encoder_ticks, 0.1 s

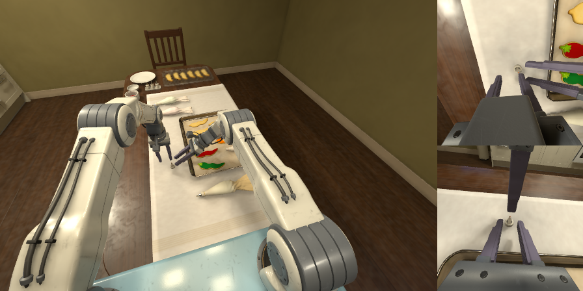R joints 0 84 55 65 63 47, 832 11 46, 2 81 -59, 100 -2 1, 30. L joints -13 69 61 0 51 12, 832 61 74, 0 0 -100, -2 -100 0, 35. Torso joints 738. Camera 237 -22 731, 67 -19 -72, -28 -96 0
2049,3006,2675,2790,2763,2580,30,1904,2829,2741,2048,2623,2182,35,738

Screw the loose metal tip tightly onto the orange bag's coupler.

2031,3038,2642,2801,2753,2585,30,1886,2869,2707,2048,2616,2200,35,738
